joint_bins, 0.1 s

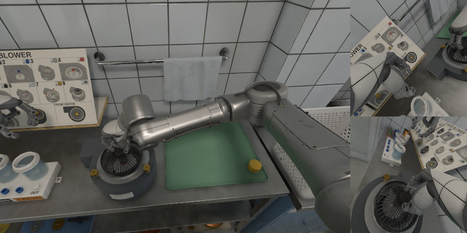R joints 75 25 -82 113 48 -57 49, 510 166 164, 0 0 -100, 45 89 0, 34, tips 14 23 134, 25 72 135, 7 76 137, -11 47 60. L joints 37 107 -45 129 82 -38 27, 530 437 278, 0 0 -100, -94 34 0, 40, tips 14 -22 134, 25 -79 135, 7 -79 135, -11 -43 71. Torso joints 749. Base. Camera 138 -5 662, 72 -7 -69, -9 -100 0

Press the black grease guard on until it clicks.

127 128 128 128 127 128 128 48 128 128 128 128 128 128 128 128 128 128 128 128 128 128 128 128 128 128 128 100 128 128 128 128 128 128 128 128 128 128 128 128 128 128 128 128
